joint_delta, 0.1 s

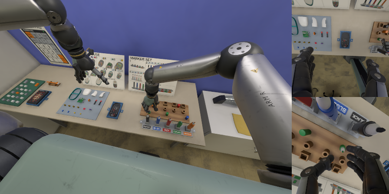R joints 99 -4 -121 89 -60 9 59, 475 56 96, 0 -1 -100, -56 83 -1, 31, tips 0 -25 145, 23 23 147, 0 24 146, -23 23 146. L joints 147 60 -138 116 -83 24 -133, 447 379 329, 0 0 -100, 0 -100 0, 126, tips 0 76 145, 23 -74 147, 0 -74 147, -23 -74 147. Torso joints 812. Base. Camera 127 19 709, 57 12 -81, 21 -98 0

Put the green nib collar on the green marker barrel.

R489488492487512497471501t500501500i500500500m500500500r500500500 L499499501500501501501500 B500500500
